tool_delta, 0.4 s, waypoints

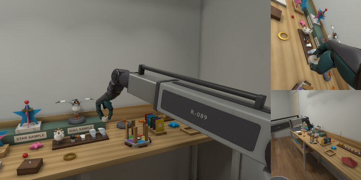R -152 259 841, 8 99 15, -88 0 47, 28, tips 15 26 122, 24 69 123, 6 68 123, -8 29 64, -17 31 57. Base. Camera 1216, 0 15 99, 100 2 0

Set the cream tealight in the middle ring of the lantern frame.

R433431513503499514485t501515495i499492499m500491497r499499499l500500502 B500500500
